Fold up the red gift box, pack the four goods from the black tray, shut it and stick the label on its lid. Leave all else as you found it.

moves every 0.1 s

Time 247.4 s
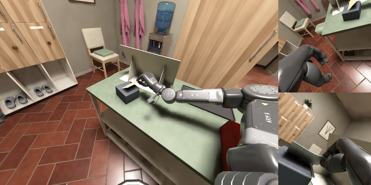C541 R508585377446557562462418543000t515543623i518552626m506544564r490541558l479540552e612552310 L405567284510599499490500401032t515476624i523430625m506430625r490460566l479461560e375546190 E475532

R497471497
R496471497i503478490m500501499r499501499l500501499
R497471496
R497471496
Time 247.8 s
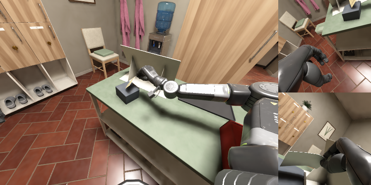C541 R507574376446557562462418543000t515543623i517552626m506545563r490542556l478541551e613549308 L405567284510599499490500401032t515476624i523430625m506430625r490460566l479461560e375546190 E475532

R497472496t504518492r500502499l500501499e501486498
R498482497
R499492498
hold
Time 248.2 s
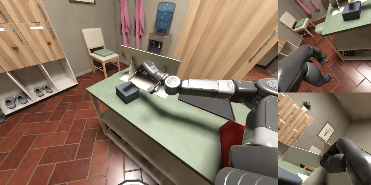C541 R506568376446557562462418543000t515542623i517552626m506545563r490543556l478542550e613545308 L405567284510599499490500401032t515476624i524430625m506430625r490460566l479461560e375546190 E475532

hold
hold
hold
B500500496
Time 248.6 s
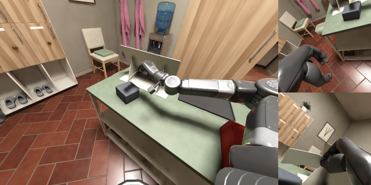C541 R506568376446557562462418543000t515542623i517552626m506545563r490543556l478542550e613545308 L405567284510599499490500401032t515476624i523430625m506430625r490460566l479461560e375546190 E476532

B500500484
B499500466
B498500450
B498500439
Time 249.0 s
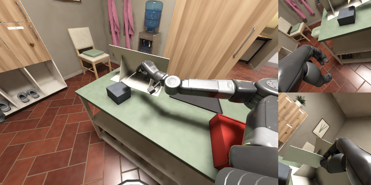C541 R506568376446557562462418543000t515542623i517552626m506545563r490543556l478542550e611545310 L405567284510599499490500401032t515476624i523430625m506430625r490460566l479461560e375546187 E476532

B498500434
B498500433
B498500438
B498501448
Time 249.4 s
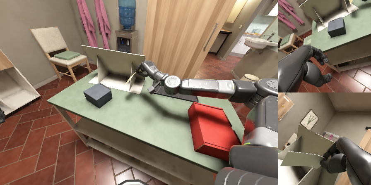C541 R506568376446557562462418543000t514542623i517551625m506545563r490543556l478542550e611545310 L405567284510599499490500401032t515476624i523430625m506430625r490460566l479461560e375546188 E475532

B499500464
B499500481
B499500489
B499500481
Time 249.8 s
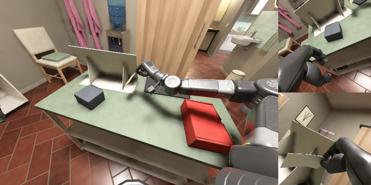C541 R506568376446557562462418543000t514542623i517551625m506545563r490543556l478542550e613545308 L405567284510599499490500401032t515476624i523430625m506430625r490460566l479461560e374546190 E475532

B499500464
B499500449
Rt506519492 B498499438
B498499432
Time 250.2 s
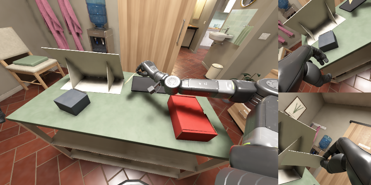C541 R506568376446557562462418543000t514542623i517551625m506545563r490543556l478542550e611545310 L405567284510599499490500401032t515476624i524430625m506430625r490460566l479461560e375546187 E476532

B498499434
B498500440
B498500452
B499500467
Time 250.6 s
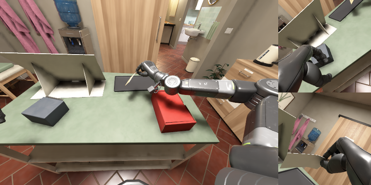C541 R506568376446557562462418543000t514542623i517551625m506545563r490543556l478542550e612546309 L405567284510599499490500401032t515476624i523430625m506430625r490460566l479461560e375546188 E475532

B500500484
B500500489
B500499478
B499499459
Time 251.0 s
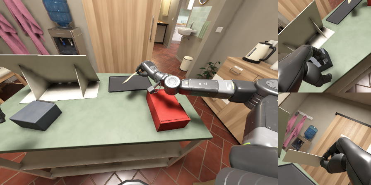C541 R506568376446557562462418543000t514542623i517551625m506545563r490543556l478542550e613545308 L405567284510599499490500401032t515476624i523430625m506430625r490460566l479461560e375546190 E476532

B498499445
Rt507519492 B498499436
B498499432
B498499434
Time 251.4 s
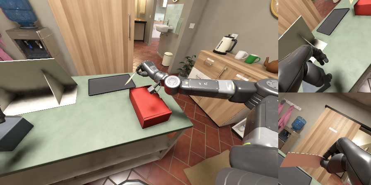C541 R506568376446557562462418543000t514542623i517551625m506545563r490543556l478542550e610545310 L405567284510599499490500401032t515476624i524430625m506430625r490460566l479461560e375546187 E475532

B499499442
B499499455
B499499471
B500500487
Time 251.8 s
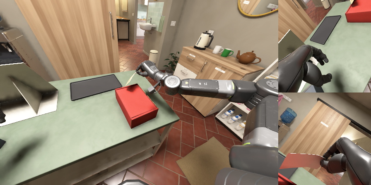C541 R506568376446557562462418543000t514542623i517551625m506545563r490543556l478542550e613545307 L405567284510599499490500401032t515476624i524430625m506430625r490460566l479461560e374546190 E475532

B500500488
B499499474
B499499456
B499499443
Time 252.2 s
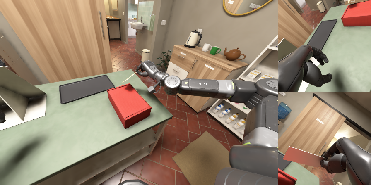C541 R506568376446557562462418543000t514542623i517551625m506545563r490543556l478542550e611545310 L405567284510599499490500401032t515476624i523430625m506430625r490460566l479461560e375546187 E476532

B499498435
B499498433
Rt508518492 B499498436
B499499444
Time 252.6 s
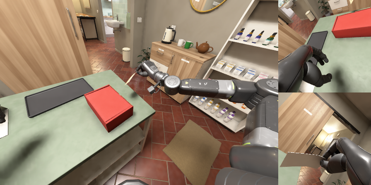C541 R506568376446557562462418543000t515542624i517551625m506545563r490543556l478542550e611545310 L405567284510599499490500401032t515476624i523430625m506430625r490460566l479461560e375546187 E475532

B499499456
B499499474
hold
hold
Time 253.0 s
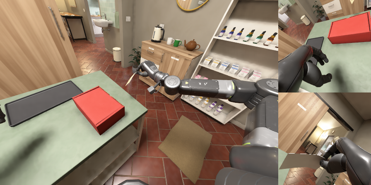C541 R506568376446557562462418543000t515542624i517551625m506545563r490543556l478542550e613546307 L405567284510599499490500401032t515476624i524430625m506430625r490460566l479461560e374546190 E475532

hold
hold
hold
hold
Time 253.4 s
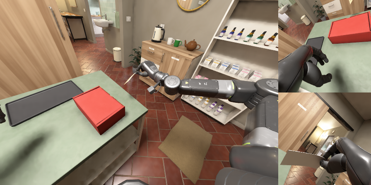C541 R506568376446557562462418543000t515542624i517551625m506545563r490543556l478542550e613545308 L405567284510599499490500401032t515476624i524430625m506430625r490460566l479461560e375546190 E475532

E506502
E526509
E556519
E580528
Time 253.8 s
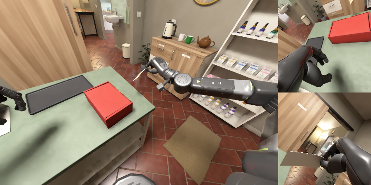C543 R518568375452557566466418546000t515542624i517551625m506545563r490543556l478542550e619545298 L410567292510599498481500402032t515476624i523430625m506430625r490460566l479461560e371545202 E480534

E587530
E569524
Rt507518492i504480491
Rt507517491i504481491
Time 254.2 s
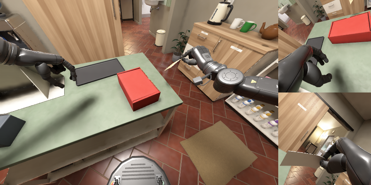C550 R562566365475557578482418554000t515542623i517551625m506545563r490543556l478542550e634543260 L434565319509599495452500412032t515476624i524430625m506430625r490460566l479461560e369543245 E499540

Rt508517492i504482491
hold
Rt507517492i504484492
Rt507516492i504484492
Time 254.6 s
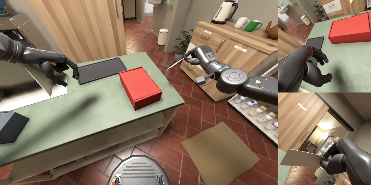C550 R564566364476557578483418555000t515541623i517550625m506545563r490543556l478542550e634543259 L435565320509599495451500413032t515476624i524430625m506430625r490460566l479461560e369543247 E500540

hold
R490496495502499498500 L509498503
R472490488505498495500t507517493 L524496510
R456487482507496492500i504483492 L537498517
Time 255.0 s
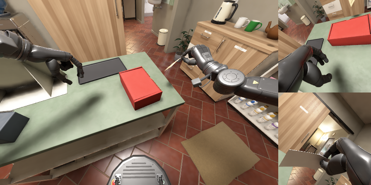C550 R557563361477555580478417551000t515541622i517550625m506545563r490543556l478542550e634542261 L441564323509599495451500413032t515476624i524430625m506430625r490460566l479461560e370542251 E500540

R451488480508496491500t507518493e487485524 L542505519
R450490480508496490500i504482492e483483527 L543512519
R450490480508496490500e478482530 L543516519
R450492479508496490500e477485531 L542519518
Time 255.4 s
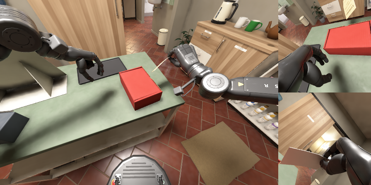C551 R537559353479549585464416540000t515541623i517550625m506545563r490543556l478542550e627536271 L458569331509599495451500413032t515476624i524430625m506430625r490460566l479461560e378537266 E500540

R450493479508496491500t508518493i504481491e472486533 L541520518
R453494480508496491500e469487532 L538524517
R457495482509495491500e470487528 L534528515
R463496484509495491500 L525525510
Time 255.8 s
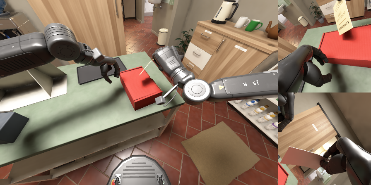C551 R518557346480541589451417527000t515541623i517550625m506545563r490543556l478542550e615530283 L473580338509599494451499413032t515476624i524430625m506430625r490460566l479461560e387537279 E500540

R468499486508496491500 L513513505
R475501489508496491500 L503502500
R481503491508496491500e485495511
R488504494506496493500
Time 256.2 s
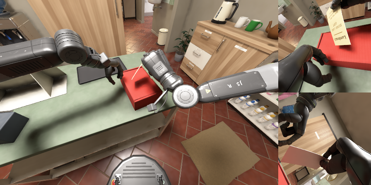C551 R509558342479534592440422515000t515541623i517550625m506545563r490543556l478542550e607528289 L475582339509599495451500413032t515476624i524430625m506430625r490460566l479461560e389538281 E500540

R494502497504498496500
hold
R501499499500500500500
hold
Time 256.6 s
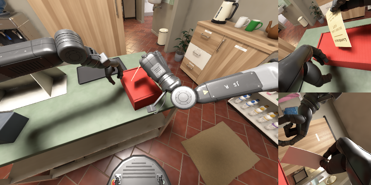C551 R508558342479533592438423513000t515541623i517550625m506545563r490543556l478542550e605528290 L475582339509599495451500413032t515476624i524430625m506430625r490460566l479461560e389538281 E500540

L500499499
R499499500
R494502504
R488505508
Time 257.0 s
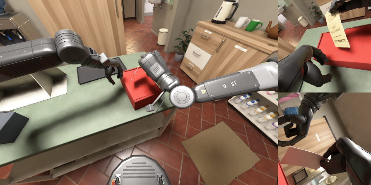C551 R506559343479533592438423513000t515541623i517550625m506545563r490543556l478542550e604528291 L475582339509599495451500413032t515476624i524430625m506430625r490460566l479461560e389539281 E500540

R485508509
R485509509
R487512507e484506512
R492514506
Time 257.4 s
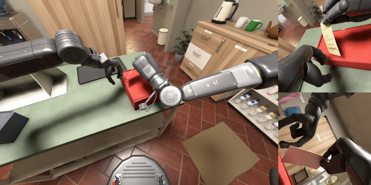C551 R500564347479533592438423513000t515541623i517550625m506545563r490543556l478542550e598531296 L475582339509599495451500413032t515476624i524430625m506430625r490460566l479461560e389539281 E500540

R505516502499499502500
R519517499499500503500 L502499499
R526520496498500504500e521518492 L511500497
R525522496498500505500e523525491 L520501496e511495510
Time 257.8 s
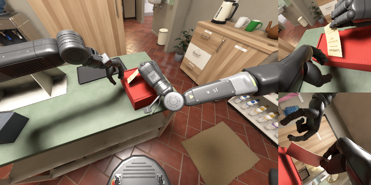C551 R507571347478534591441420515000t515541623i517550625m506545563r490543556l478542550e602537295 L477582338509599495451500413032t515476624i524430625m506430625r490460566l479461560e390538282 E500540

R521525496498500505500e522532491 L524502495
R518527496498500505500 L524501495
R514529497498500504500 L523503494
R511528498498500504500 L523504494
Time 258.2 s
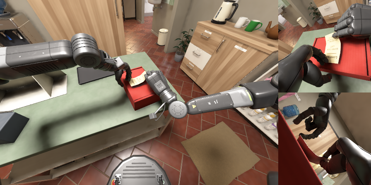C550 R514583346475535590446417517000t515541623i517550625m506545563r490543556l478542550e609549293 L486584337509599495451500413032t515476624i524430625m506430625r490460566l479461560e396537287 E500540

R506518499 L522506495
R502507499 L520507495
L512508496
Rt506514495i503485493 L504507498
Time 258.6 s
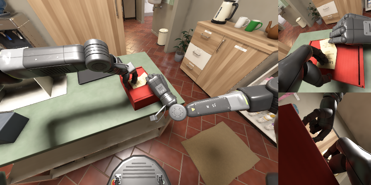C551 R515587346475535590448417518000t515541623i517550625m506545563r490543556l478542550e610553292 L493587335509599495451500413032t515476624i524430625m506430625r490460566l479461560e401537291 E500540

R499498500t502505499i501495498 L500507499
R498496500t500499500i500501500 L499506499
R498495501t500499500i500501500
R497495501t501498500i500502500 L499503499
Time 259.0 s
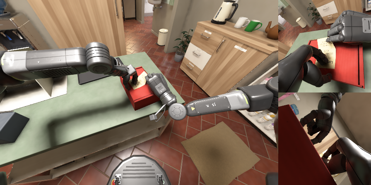C550 R514586346475535590448417518000t515540623i517552625m506545563r490543556l478542550e609553292 L493588336509599495451500413031t515476624i524430625m506430625r490460566l479461560e401538292 E500540

R498496501t501498500i500502500 Lm501500501
R498496500t501494500i499508500m500500502r500499501l500499501
R498497500t500487500i498512500r500499502l501497503
Rt500485500m500499507r500498506l500499504
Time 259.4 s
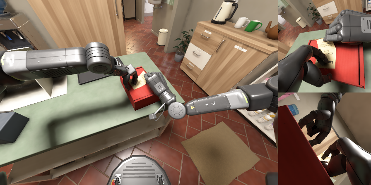C550 R513585347475535590448417518006t515531624i516561625m506545564r490542557l478540552e609552293 L493588336509599495451500413031t516477624i524430625m507431625r490460566l479461560e401538292 E500540

Rt500486500i499507500m500499504r500499504l501498504 Lt499500500
Rt500490500m500499507r500498506l501499505 Lm500499501
Rm500500505r500499505l501499504
Rt500496501m500500505l500500503
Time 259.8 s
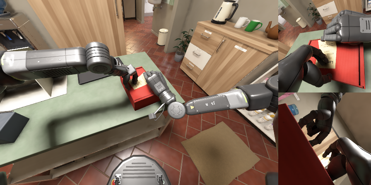C550 R513585347475535590448417518018t515521623i515566625m507543572r490540564l479539558e609552293 L493588336509599496451501413031t515477624i524430625m507431625r490460566l479461560e401538292 E500540

Rt500498501 Lm499498501
R501499498t500500501r500500501l500500501
hold
Rt500502500 Lt499499500m500498502
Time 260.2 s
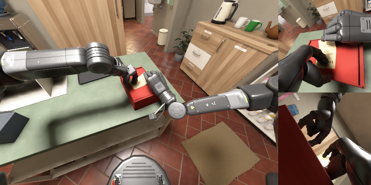C550 R513585347475535590448417518018t515521624i515566625m507543574r490540566l478539559e609552293 L493588336509599496451501413031t515477624i524430625m506431625r490460566l479461560e401538292 E500540

hold
Rt500504500 Lm500497502
R501499500t500505500
R507499503
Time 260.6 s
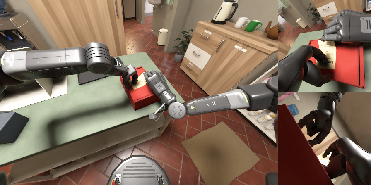C550 R514585347475535590448417518014t515526624i515566625m507543574r490540566l479539559e609552293 L493588336509599496451501413031t514476624i524430625m506431625r490460566l479461560e401538292 E500540

R512499505t500503500
R514499506
R514499506 Lt501500500m500496501
R514499507
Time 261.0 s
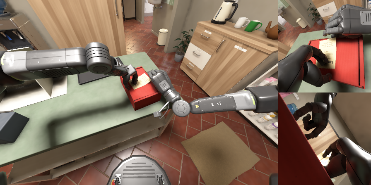C550 R519585349475535590448417518012t515528624i515566625m507543574r490540566l479539559e613552289 L493588336509599496451501413031t514476624i524430625m506431625r490460566l479461560e401538292 E500540

R517497505
R524490499e522502477 Lt501501500
R530484493e530500467 L500501499
R534481490e531496462 L502497500m500496502
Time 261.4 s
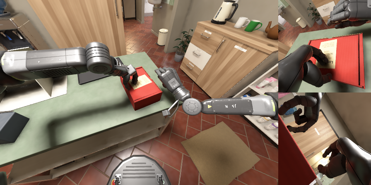C550 R530581349475535590448417518012t515528624i515566625m507543574r490540566l479539559e622552280 L493588336509599495451500413031t515476624i524430625m506430625r490460566l479461560e401538292 E500540

R533479490e527494462 L506493502
R533477490e526493459 L514494506
R533475490e523495457 L519499508m500502499
R534474490e522496454 L514505505m500503499
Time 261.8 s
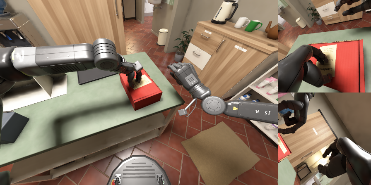C550 R543572345475535590448417518012t515528624i515566625m507543574r490540566l479539559e632550264 L499588338509599495451500413033t515476624i524430625m506428626r490460566l479461560e406537295 E500540

R530477491 L505507501m500503499
R517486494 L499505499
L498501499
L500496500
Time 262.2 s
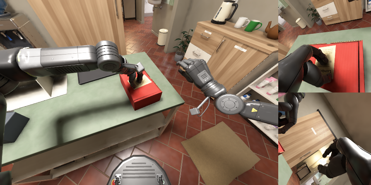C550 R550567344475535590448417518012t515528624i515566625m507543574r490540566l479539559e637550253 L499589339509599495451500413032t515476624i524430625m506430625r490460566l479461560e407538296 E500540

L505493503m500501500
L514493506e515495507
L519498508e519496509
L513505505
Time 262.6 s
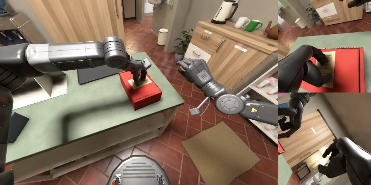C550 R550567344475535590448417518012t515528624i515566625m507543574r490540566l479539559e637549253 L505587342509599495451500413032t515476624i524430625m506430625r490460566l479461560e412536298 E500540

L504508501
hold
L498500499
L501495500
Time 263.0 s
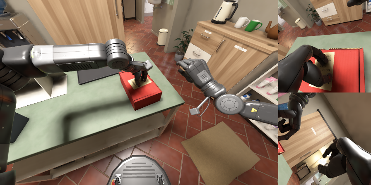C550 R550567344475535590448417518012t515528624i515566625m507543574r490540566l479539559e637549253 L506589342509599495451500413031t516476624i524430625m506430625r490460566l479461560e413537299 E500540

L506492502t499500500
L514493506
L518499508
L513505505
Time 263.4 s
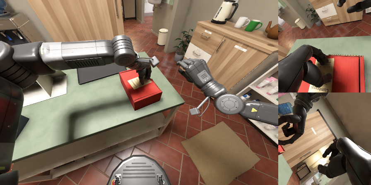C551 R550567344475535590448417518012t515528624i515566625m507543574r490540566l479539559e637549253 L511587344509599495451500413031t515476624i524430625m506430625r490460566l479461560e418537301 E500540

L504507502
hold
L498498499
L498489499m500499500
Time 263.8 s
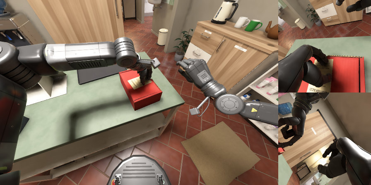C550 R550567344475535590448417518012t515528624i515566625m507543574r490540566l479539559e637549253 L512589345509599495451500413031t515476624i524430625m506430625r490460566l479461560e419538302 E500540

L495478498e497487496
L482468493
L467465487
L456467480
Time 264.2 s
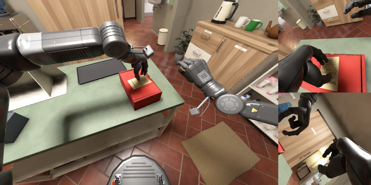C551 R550567344475535590448417518012t515528624i515566625m507543574r490540566l479539559e637549252 L503577341509599495451500413032t515476624i524430625m506430625r490460566l479461560e413532298 E500540

L452472476
L451474474e456492469
L456478477
L473486485
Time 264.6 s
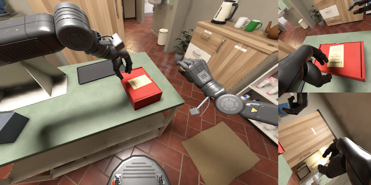C550 R550567344475535590448417518012t515528624i515566625m507543574r490540566l479539559e637550253 L486567332509599496451501413032t515476624i524430625m506430625r490460566l479461560e397530286 E500540

L490495494499500500500
hold
hold
hold
